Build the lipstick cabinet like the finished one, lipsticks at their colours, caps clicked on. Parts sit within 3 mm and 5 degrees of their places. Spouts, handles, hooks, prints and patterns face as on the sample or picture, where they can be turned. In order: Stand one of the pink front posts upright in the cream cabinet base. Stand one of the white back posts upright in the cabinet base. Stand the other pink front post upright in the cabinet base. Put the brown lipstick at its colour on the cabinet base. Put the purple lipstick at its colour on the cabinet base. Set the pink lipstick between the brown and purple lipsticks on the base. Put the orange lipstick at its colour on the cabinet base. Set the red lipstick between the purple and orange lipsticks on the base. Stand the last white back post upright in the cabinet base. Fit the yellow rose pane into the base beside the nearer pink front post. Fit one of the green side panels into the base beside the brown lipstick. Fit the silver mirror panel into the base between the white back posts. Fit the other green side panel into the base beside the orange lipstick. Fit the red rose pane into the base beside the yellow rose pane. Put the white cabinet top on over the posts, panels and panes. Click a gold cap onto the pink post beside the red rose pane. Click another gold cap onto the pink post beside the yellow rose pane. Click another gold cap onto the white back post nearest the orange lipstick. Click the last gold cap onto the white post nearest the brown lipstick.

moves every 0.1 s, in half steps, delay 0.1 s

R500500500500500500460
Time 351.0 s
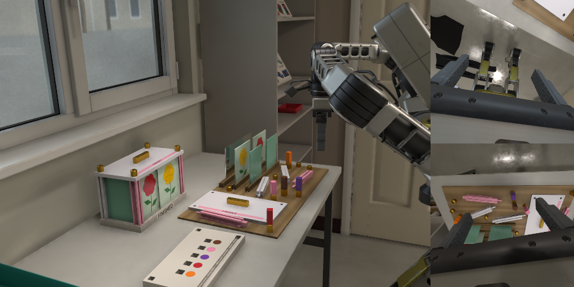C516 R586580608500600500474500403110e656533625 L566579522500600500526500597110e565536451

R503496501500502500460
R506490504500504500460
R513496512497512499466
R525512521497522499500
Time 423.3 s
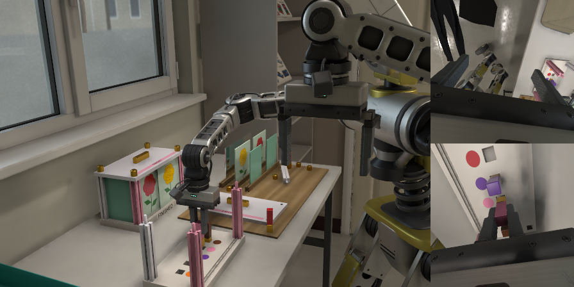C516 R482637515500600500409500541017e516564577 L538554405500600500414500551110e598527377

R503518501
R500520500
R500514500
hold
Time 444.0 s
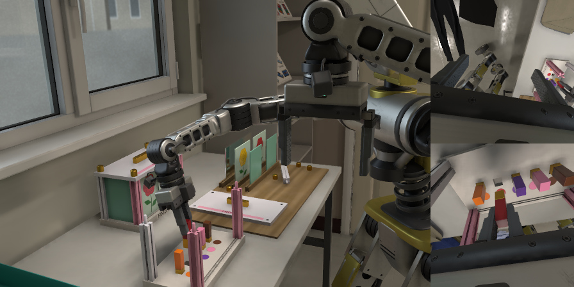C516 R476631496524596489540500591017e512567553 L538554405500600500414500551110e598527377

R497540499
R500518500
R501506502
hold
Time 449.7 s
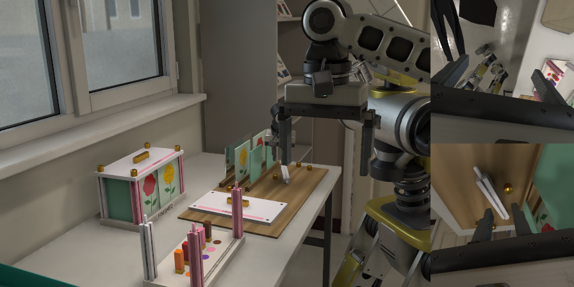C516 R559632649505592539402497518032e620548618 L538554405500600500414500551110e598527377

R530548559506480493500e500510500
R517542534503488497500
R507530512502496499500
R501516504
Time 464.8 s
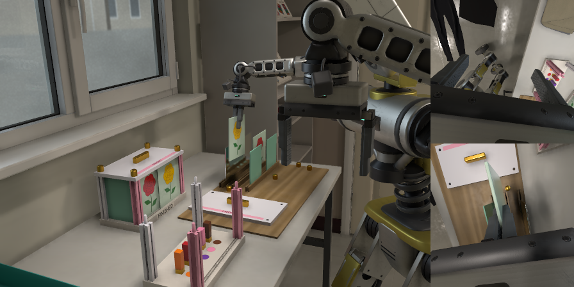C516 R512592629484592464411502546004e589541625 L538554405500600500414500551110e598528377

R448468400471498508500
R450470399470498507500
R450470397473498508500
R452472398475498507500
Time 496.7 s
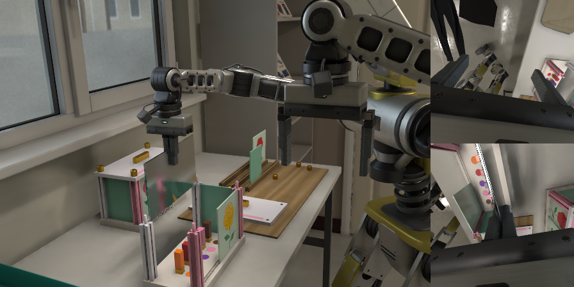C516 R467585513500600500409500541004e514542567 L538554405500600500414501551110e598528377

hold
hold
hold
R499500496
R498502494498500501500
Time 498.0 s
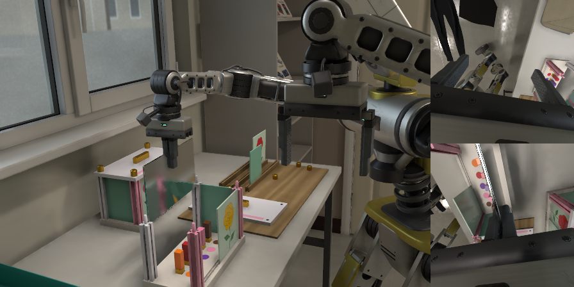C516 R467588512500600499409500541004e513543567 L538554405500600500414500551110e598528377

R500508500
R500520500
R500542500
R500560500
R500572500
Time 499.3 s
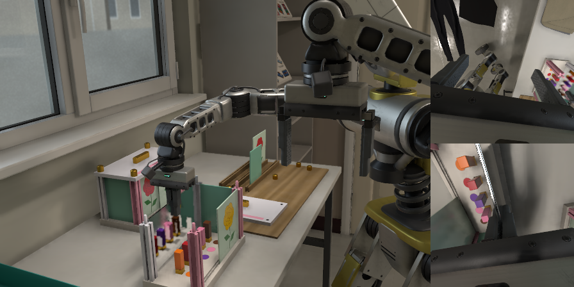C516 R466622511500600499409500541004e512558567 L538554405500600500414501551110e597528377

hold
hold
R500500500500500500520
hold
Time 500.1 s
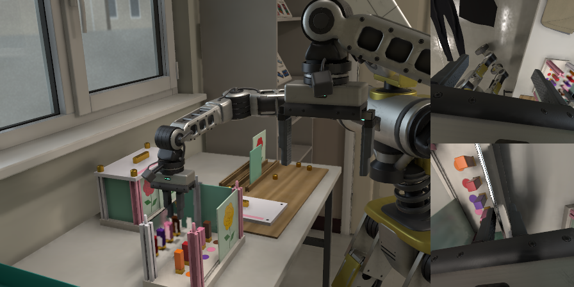C516 R466623511499600499409500541024e512558567 L538554405500600500414500551110e597528377

R500462500
R500440500
R501434502500498500500
R503442501500496500500
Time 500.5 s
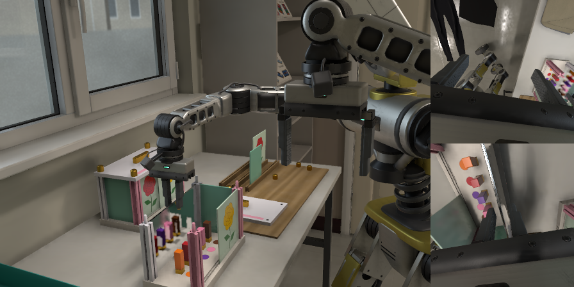C516 R466611511499600498408500540024e513553568 L538554405500600500414500551110e597528377

R505460507502488499500
R506476515502478499500
R508484521500470500500
R511490524500464500500
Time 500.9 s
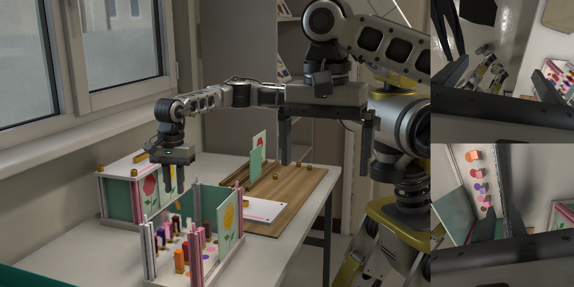C516 R468605514499600499403500526024e513550571 L538554405500600500414500551110e597528377

R511492524500464500500
R509494524500464500500
R510494526500464500500
R512494526502464499500
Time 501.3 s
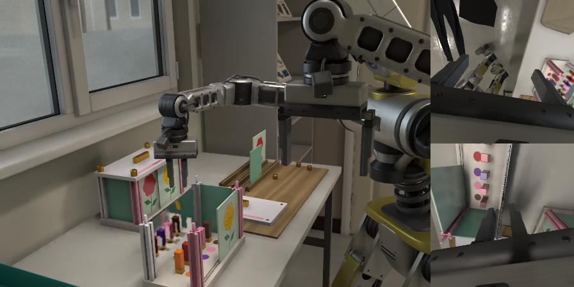C516 R470603520499600499400499498024e515550577 L538554405500600500414500551110e598528377

R511496524502464499500
R510496522500464500500
R509494524500464500500
R510494526500464500500
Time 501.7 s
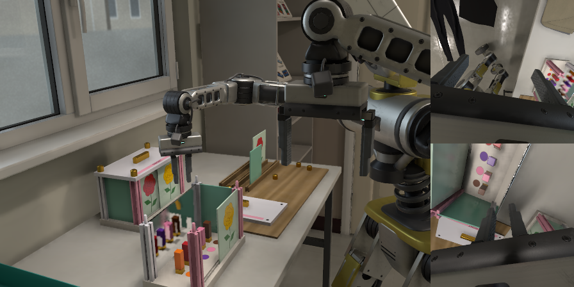C516 R472602525500600499404500471024e517550582 L538554405500600500414500551110e598528377

R511496524500464500500
R511496524500464500500
R511494524500464500500
R509494524500464500500e512490521
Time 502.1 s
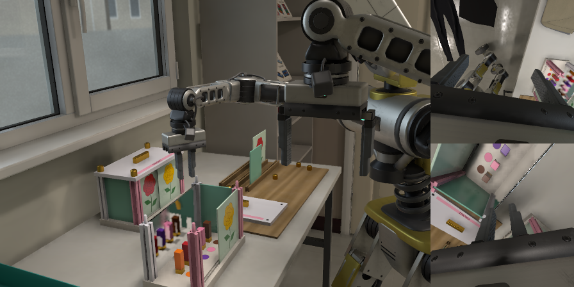C516 R475601530500600499416499446024e520550587 L538554405500600500414500551110e598528377

R509496524502464499510e511492519
R511496524502464499500
R512496526500464500500
R511496524500464500500
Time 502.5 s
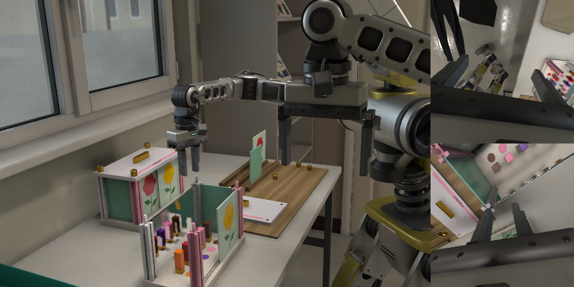C516 R477600536500600500434500425034e523550592 L538554405500600500414500551110e598528377

R511498524500464500500
R511500524500466500500
R509504520502472499500
R506512515502480499500
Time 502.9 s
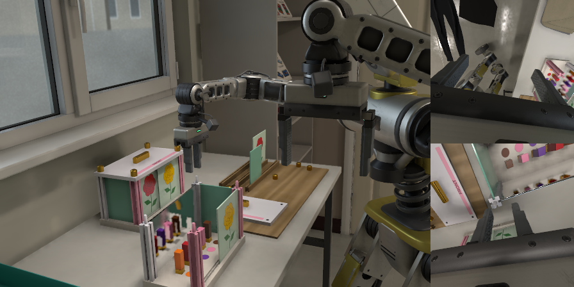C516 R479600541500600500455500411034e525550596 L538554405500600500414500551110e598528377

R503524508500488500500
R501540504
R500544500
R500536500
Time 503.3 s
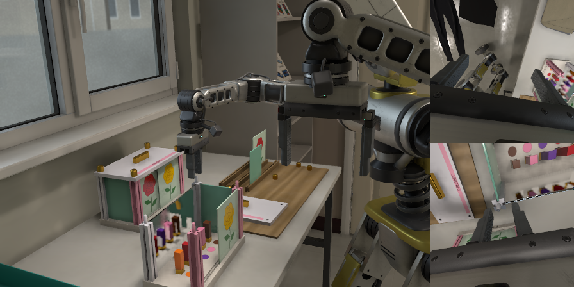C516 R480607542500600500460500409034e526553597 L538554405500600500414500551110e598528377

R499522498
hold
hold
R500500500500500500480
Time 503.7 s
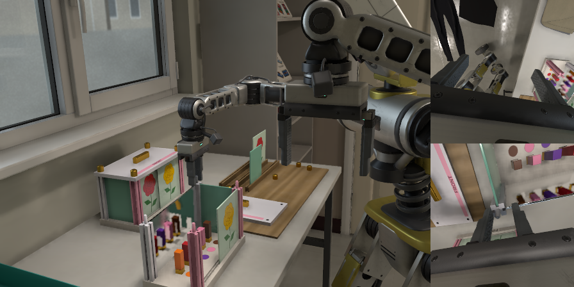C516 R480610541500600500459500409034e526554597 L538554405500600500414500551110e598528377

hold
hold
hold
R500500500500500500486
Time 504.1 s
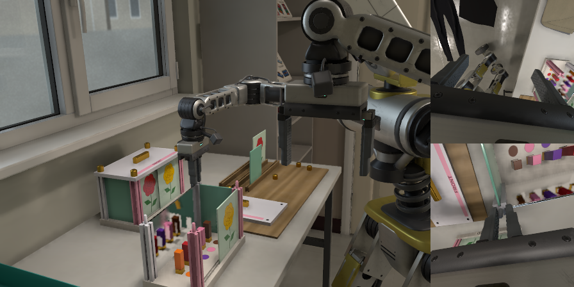C516 R480610541500600500460500409014e526554597 L538554405500600500414500551110e598528377

hold
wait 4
R500500500500500500517
hold
hold
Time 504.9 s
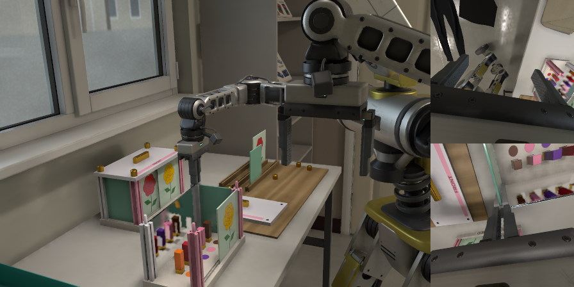C516 R480610541500600500459500409024e526554597 L538554405500600500414500551110e598528377

hold
R500492500
R500480500
R500466500
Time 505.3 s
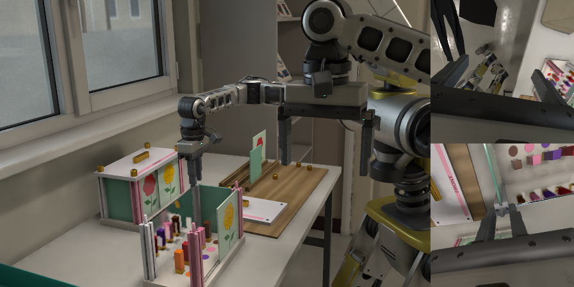C516 R480608541500600500460500409024e526554597 L538554405500600500414500551110e598528377

R501458502
R506462511500504500500
R514476527500512500500
R523490545500522500500
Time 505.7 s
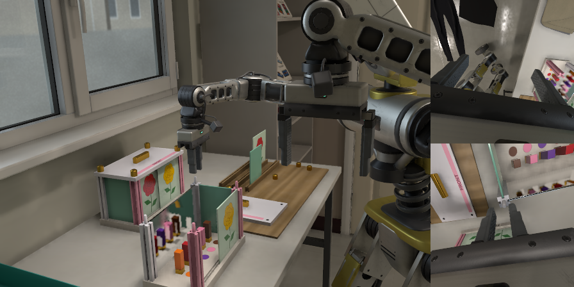C516 R481601544500600500456500410024e528551599 L538554405500600500414500551110e598528377

R532498563500530500500
R539502573500534500500
R541504577500538500500
R541506577500538500500
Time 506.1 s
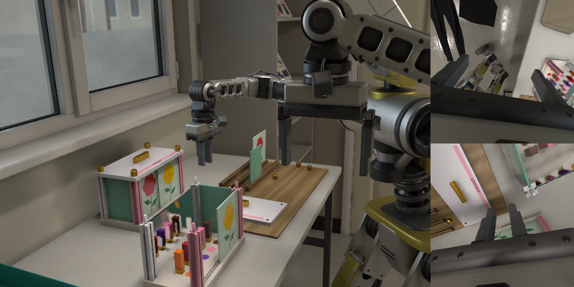C516 R489601559499600500435499424024e540553611 L538554405500600500414500551110e598528377

R542508579500538500500
R542506579500538500500
R542506579502538499500
R542508579502536499500
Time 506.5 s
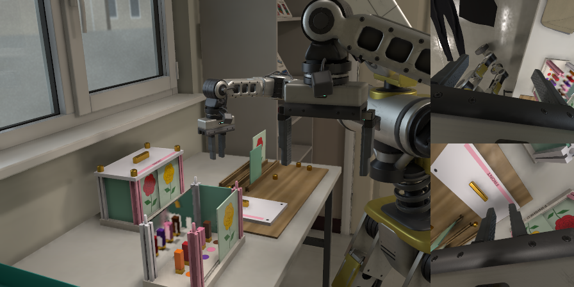C516 R499602576499600500416499446024e556555620 L538554405500600500414500551110e598528377

R541508577500536500500
R541506577500538500500
R542506579500538500500e574514516
R542508579500538500500e572516512
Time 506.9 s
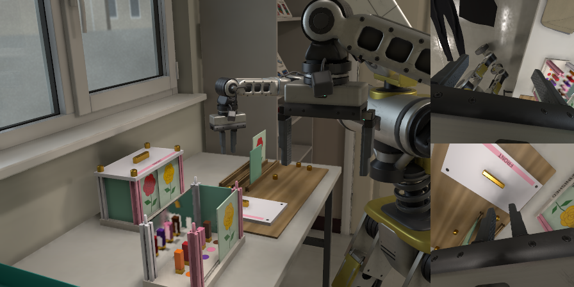C516 R508604593499600500404499472024e573557625 L538554405500600500414500551110e597528377

R542508579500538500500e570518506
R539506577500538500500
R541508577500538500500
R542508579500536500500
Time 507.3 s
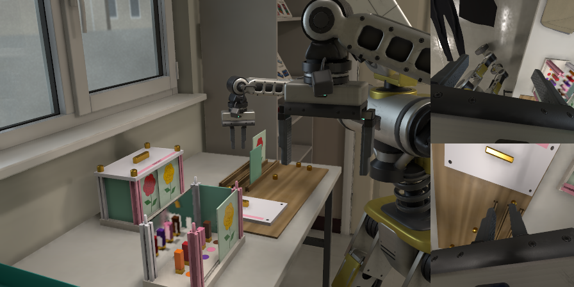C516 R517606610498600500400498501024e587560626 L538554405500600500414500551110e598528377

R542506579500536500500
R541508577500538500500
R541510577500538500500e542510493
R538512574500536500500
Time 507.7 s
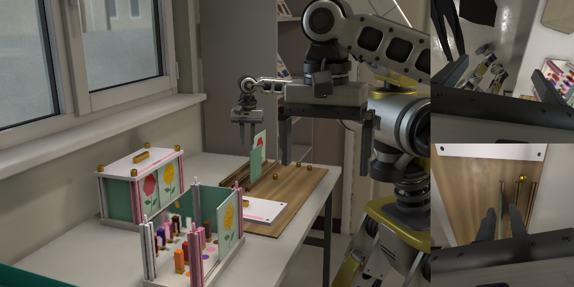C516 R526607627498600500404498529024e599562625 L538554405500600500414500551110e598528377

R535516566502532499500
R527518550502524499500
R515518529500514500500
R507516514
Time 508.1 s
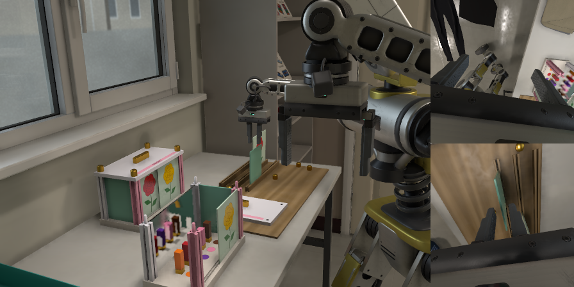C516 R532611638499600500411499546024e603562624 L538554405500600500414500551110e598528377

hold
hold
hold
R499512498
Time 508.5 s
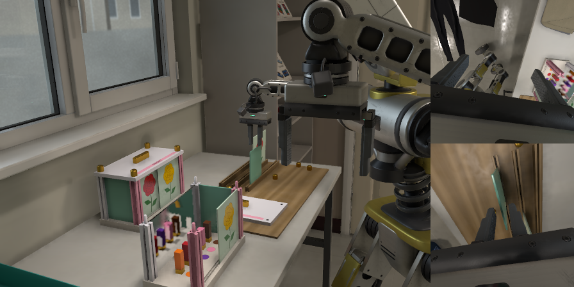C516 R532612639498600501411498546024e604562624 L538554405500600500414500551110e598528377

R498528501
R498548501502502499500e500508500
R500560500e496514499
R500552500
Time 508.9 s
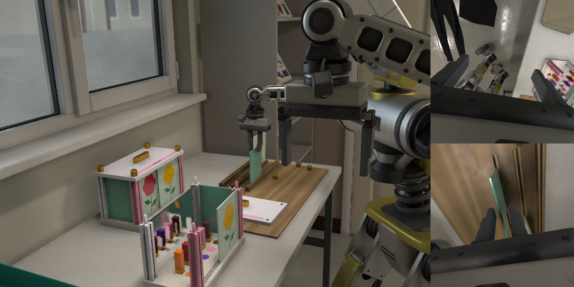C516 R532622639499600501412499547024e603564624 L538554405500600500414501551110e597528377

R500536500
R500518500
R500504500
hold
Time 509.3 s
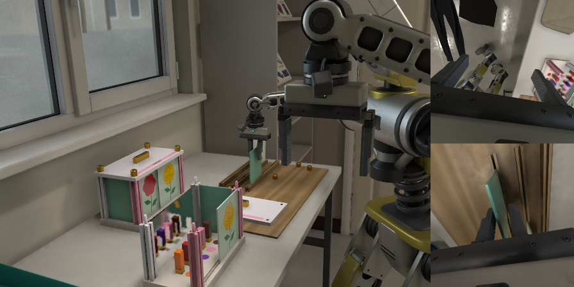C516 R532627639499600501412498547024e603564624 L538554405500600500414500551110e598528377

R500500500498500501476
hold
hold
hold
hold
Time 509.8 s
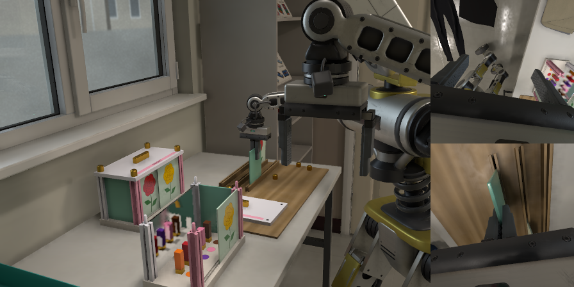C516 R532627639499600500412499547004e603564624 L538554405500600500414500551110e598528377

hold
R499486498
R499470498
R499458498
R497450497
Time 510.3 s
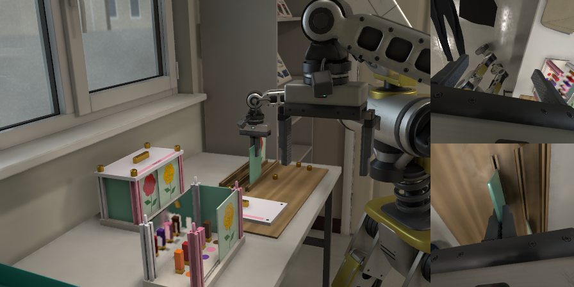C516 R532621638499600500412499547004e603563624 L538554405500600500414500551110e598528377

R485452482500506500500e486502503
R471458462499512498500
R455458442500516500500
R446454428500520500500
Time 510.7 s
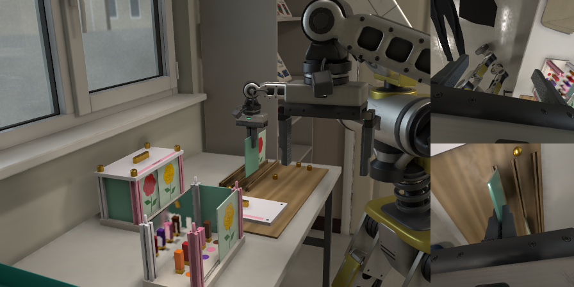C516 R526611631499600501416499554004e598562625 L538554405500600500414501551110e598528377

R441452421500524500500
R440454418500524500500
R440456418500524500500
R438456418498524501500
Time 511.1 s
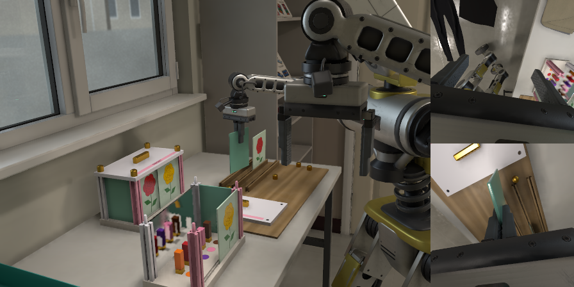C516 R513601613499600501427499568004e583559626 L538554405500600500414501551110e598528377

R438454418498524501500
R440456418500524500500
R441456415500524500500
R443456414498526501500
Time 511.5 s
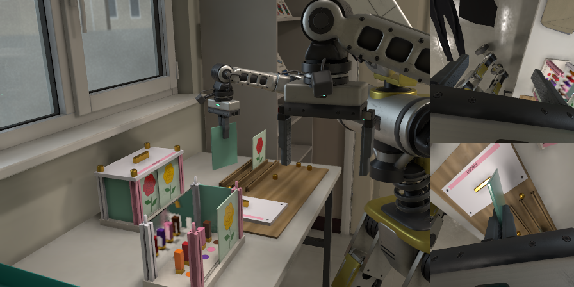C516 R501592598500600501438499579004e568556625 L538554405500600500414501551110e598528377

R444458412498526501500
R448460410500526500500
R451464407500526500500e420470450
R455464406500526500500e427466446
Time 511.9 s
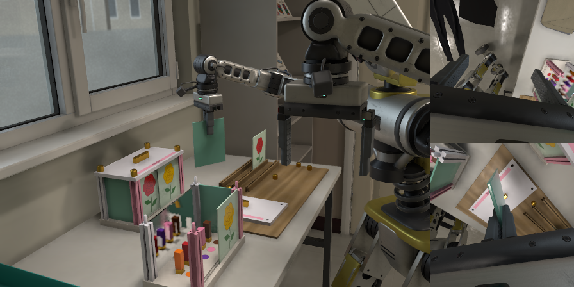C516 R488583575500600501457500590004e544550614 L538554405500600500414501551110e598528377

R458464403501526502500
R462468401501526502500
R463472399498526501500
R467474397498526501500e448466427
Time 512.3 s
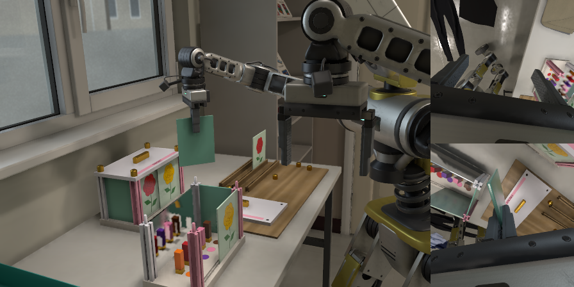C516 R479575554500600501475499597004e529544599 L538554405500600500414501551110e597528377

R472476395498526501500e455458423
R476476394500526500500e462462418
R480478392500526500500
R484482391501526502500
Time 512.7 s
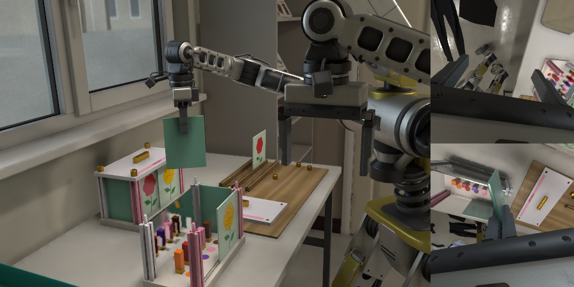C516 R473570531500600501495499600004e520536581 L538554405500600500414501551110e598528377

R486484392499526503500
R488486392498526501500
R490486391500526500500
R491486388500524500500
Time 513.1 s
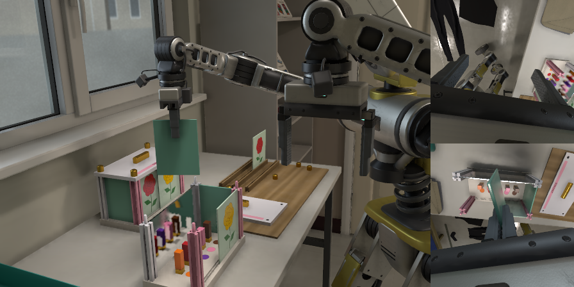C516 R470567507500600501515499599004e515532559 L538554405500600500414501551110e598528377

R489490389500524500500
R491498393499526503500
R492516407499522503500
R491532424500518500500
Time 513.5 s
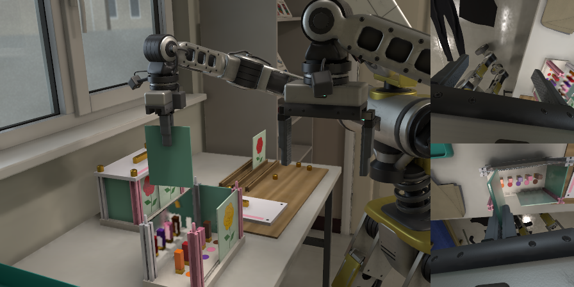C516 R468567484500600500533500594004e518532532 L538554405500600500414500551110e598528377

R493548441500514500500
R495566457501510502500
R496570478
R497554492498502501500
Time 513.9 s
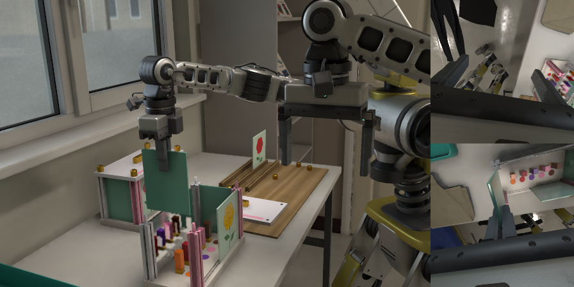C516 R467580474500600501540499592004e520539521 L538554405500600500414500551110e598528377

R497530499
R500512500
hold
hold
